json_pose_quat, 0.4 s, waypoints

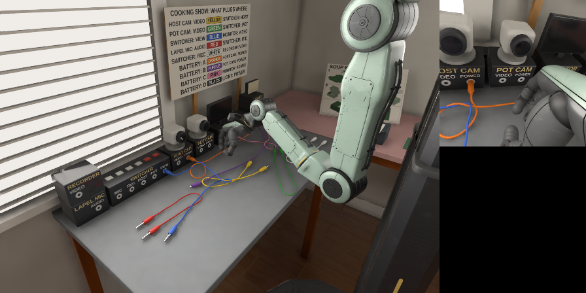R 517 -102 74, 19 31 -93, 77 -64 -6, 10, tips 22 36 129, 23 77 131, 8 52 89, -14 48 79. Base. Camera 24 727 635, 46 -75 -48, -85 -53 1
{"arm": {"position": [0.517, -0.102, 0.074], "rotation": [0.104, -0.892, -0.412, -0.155], "gripper": 0.010, "thumb": [0.022, 0.036, 0.129], "index": [0.023, 0.077, 0.131], "middle": [0.008, 0.052, 0.089], "ring": [-0.014, 0.048, 0.079]}, "base": [0.000, 0.000, 0.000]}

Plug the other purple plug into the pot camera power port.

{"arm": {"position": [0.518, 0.007, 0.049], "rotation": [0.114, -0.836, -0.513, -0.157], "gripper": 0.011, "index": [0.024, 0.078, 0.130]}}
